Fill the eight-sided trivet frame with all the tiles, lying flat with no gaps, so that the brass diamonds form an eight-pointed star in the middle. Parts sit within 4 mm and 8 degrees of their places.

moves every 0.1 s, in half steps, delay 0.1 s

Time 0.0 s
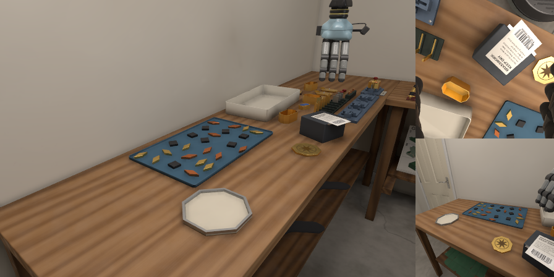C524 R610551514500600500470500405153t500408676i530590678m500590678r470590678e636374481

hold
Ri500503499r500503499
Ri500513494r500513494
Ri500520490r500520490
Ri500528482r500528482
Ri500522485r500522485
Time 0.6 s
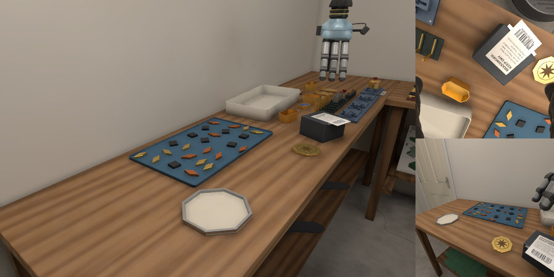C524 R610551514500600500470500405153t500408676i530609669m500590678r470609669e636374481

Ri500515489r500515489
Ri500508494r500508494
hold
hold
R486500498t500504500m500497500
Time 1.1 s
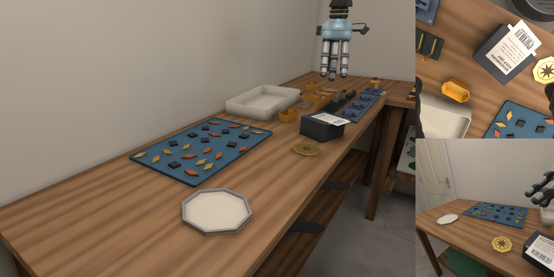C524 R610551514500600500470500405153t500407676i530624658m500590678r470624658e636374481

R465500496500498500500t500507500m500493500
R432500493500496500500t500510500m500490500
R406500490500496500500t500511500m500489500
R381500486498494501500t500510499m500490499
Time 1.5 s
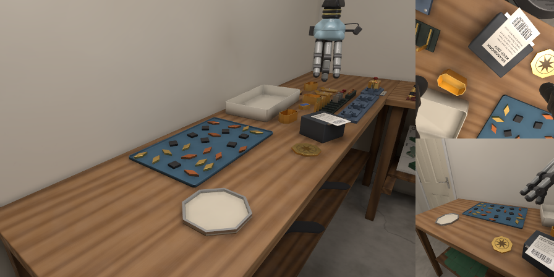C524 R598551513500600500472500404139t500417676i530623658m500580679r470623658e628375479

R367500484497492500500t500508499m500490499
R359500484500492500500t500507499m500490499
R357500484500494500500t500506500m500489500
R355500482498494501500t500507500m500489500
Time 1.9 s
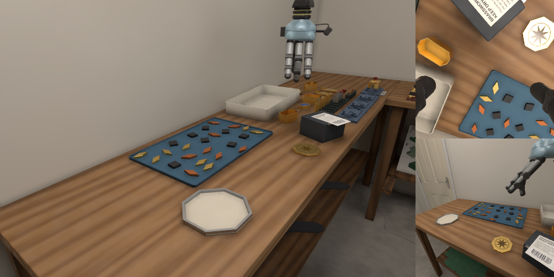C524 R571551510500600499477499403118t500426676i530623658m500567678r470623658e613380477

R357500484498492501500t500507500m500488500
R358500486498492501500t500508500m500488500e423536480
R357500484500492500500t500509500m500488500e422540478
R357500484500492500500t500509500m500488498e427544479
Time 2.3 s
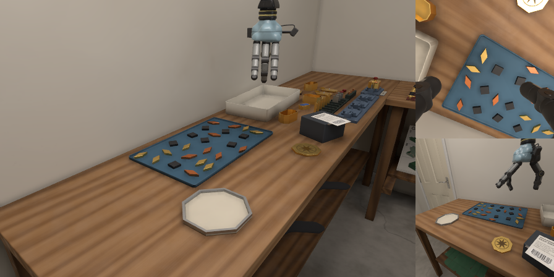C524 R542551507500600497482497402096t500434676i530623658m500553678r470623658e598387473

R358500486501492502500t500509500m500488492
R369500487500494503500t500509500m500488487
R382500485500494503500t500509500m500489485
R410500489t500509500m500490490
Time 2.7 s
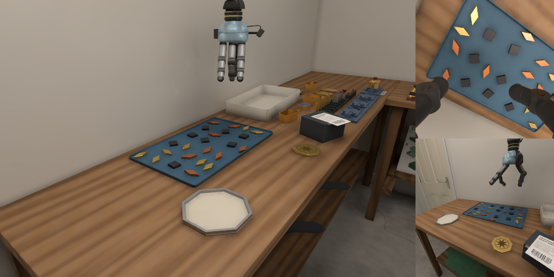C524 R515551504500600497486497401070t500444676i530623658m500537666r470623658e585397470

R438500493t500510497m500490495
R465500496501498502500t500511491m500490498
Rt500512487m500494499
R497500500t500511484m500496499
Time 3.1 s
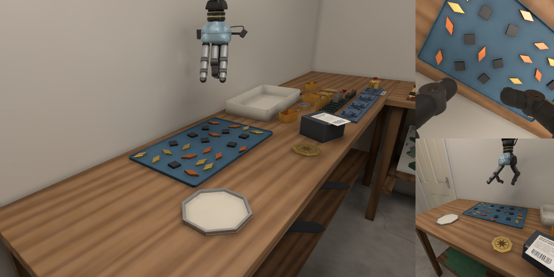C524 R506551503500600497488497401049t500455671i530623658m500527660r470623658e581401468

Rt500510489
Rt500509494m500499500
Rt500507498
R500506500t500506500e500508500
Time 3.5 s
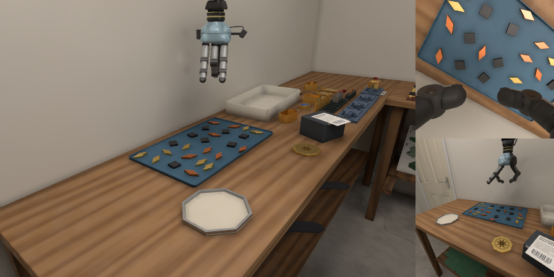C524 R506551503499600497488497401033t500469657i530623658m500525660r470623658e581401468

R500520500t500501502e500520500
R500536500t500503501e500536500
R500548500e498546501
R502556499e497554502
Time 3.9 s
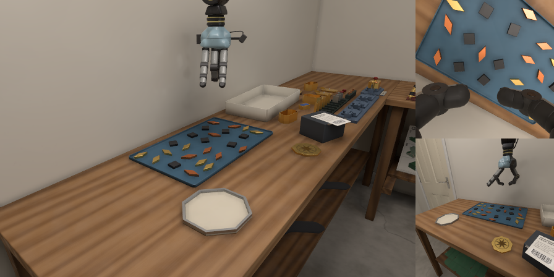C524 R506556503499600497488497401030t500471658i530623658m500525660r470623658e581405468

R500554500e497552502
R500546500e498546501
R500540500e500542500
R502540499e500542500
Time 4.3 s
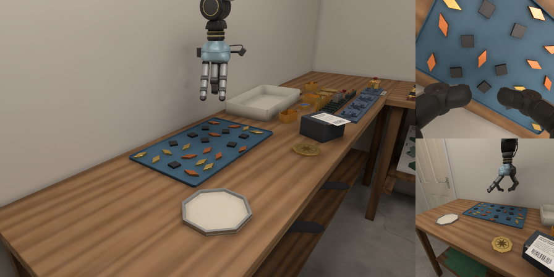C524 R506566503500600497488497401029t500473658i530623658m500525660r470623658e580415469

R500542500e500544500
R500542500e499544498
R500546500e499548498
R500548500e500550500
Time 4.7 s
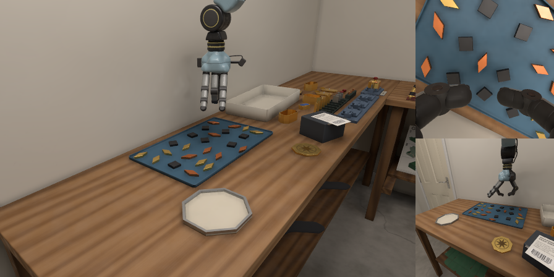C524 R506576503499600497488497401029t500473658i530623658m500525660r470623658e580426468

R500546500e500548500
R500534500e503540498
R502518499
hold
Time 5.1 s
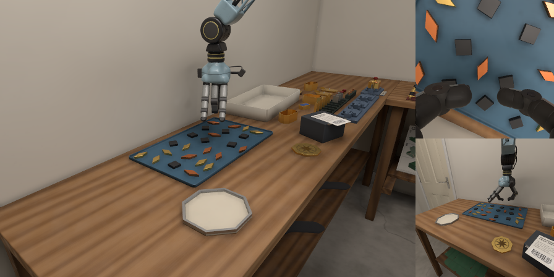C524 R506584503500600497488497401029t500473658i530623658m500525660r470623658e581434468

hold
hold
hold
hold
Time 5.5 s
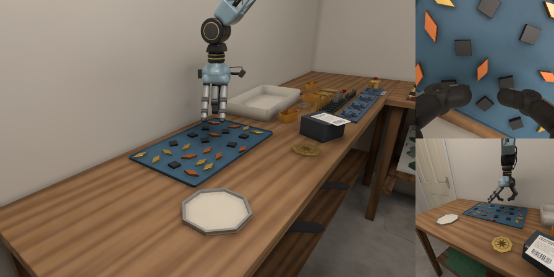C524 R506584503499600497488497401029t500473658i530623658m500525660r470623658e581434468

R500500500
hold
Re503506498
R500498500e505508496
Re509510496
Re509510496
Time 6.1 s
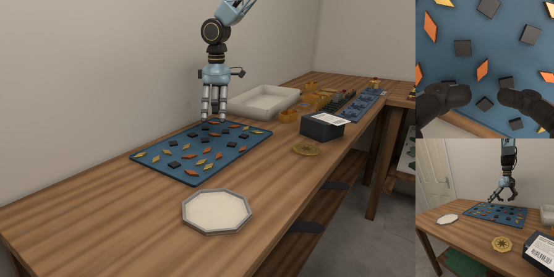C524 R506584503500600497488497401029t500473658i530623658m500525660r470623658e581435468

Re510514493
Re510516493
Re511516492
Re511518492
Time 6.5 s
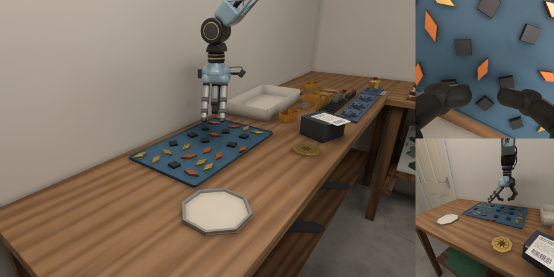C524 R506583503499600497488497401029t500473658i530623658m500525660r470623658e584438466

R500500500e510518493
Re511518494
Re509516496
R501502502e506514495
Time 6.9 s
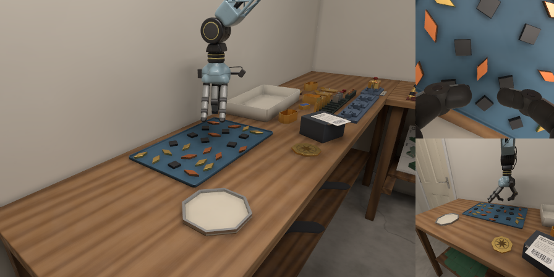C524 R506584503499600497488497401029t500473658i530623658m500525660r470623658e586441465

Re503510498
R500502500
hold
hold
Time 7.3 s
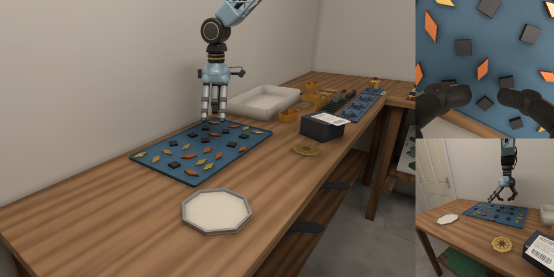C524 R506583503499600497488497401029t500473658i530623658m500525660r470623658e587442464

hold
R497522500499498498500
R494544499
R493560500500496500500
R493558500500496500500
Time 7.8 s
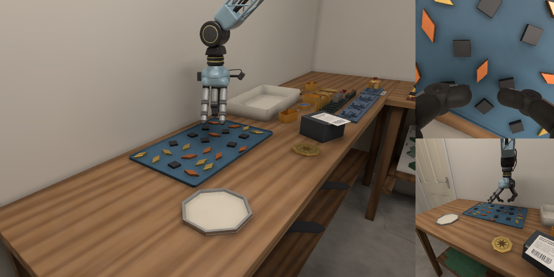C524 R505589503500600496489496401029t500473658i530623658m500525660r470623658e584447466

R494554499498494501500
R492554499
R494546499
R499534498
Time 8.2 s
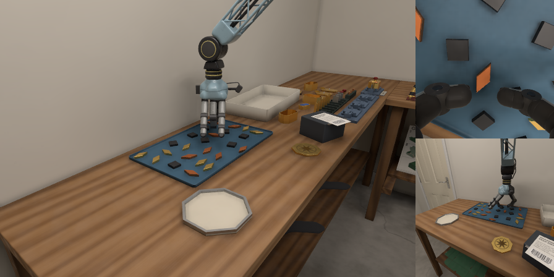C524 R504600503500600495492495400029t500473658i530623658m500525660r470623658e581455468

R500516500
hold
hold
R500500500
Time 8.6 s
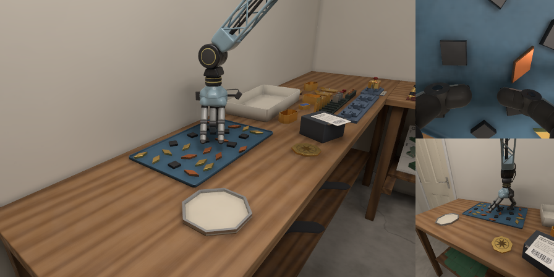C524 R504603503500600496492496400029t500473658i530623658m500525660r470623658e581457469

hold
R500494500
R500482500
R504476489500498500500
R514482472
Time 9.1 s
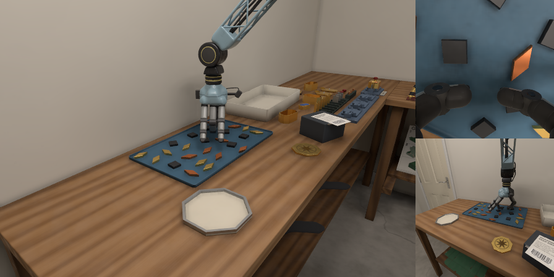C524 R504601503500600496492496400029t500473658i530623658m500525660r470623658e582455468

R522488456
R526488448502500499500
R526488454
R518490464
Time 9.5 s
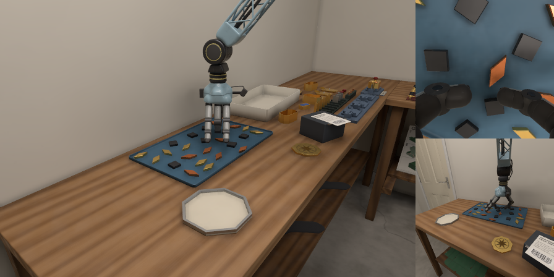C524 R508599494500600497493497400029t500473658i530623658m500525660r470623658e583449465

R512496479
hold
hold
hold
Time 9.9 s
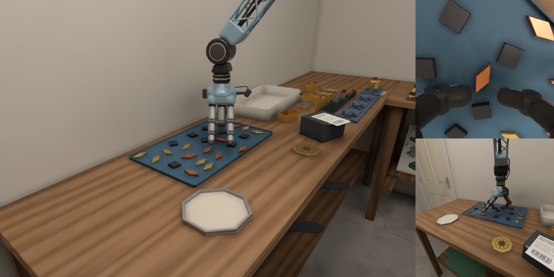C524 R510598490500600497493497400029t500473658i530623658m500525660r470623658e583445463

hold
R500516500500498500500
R500532500
R501540502
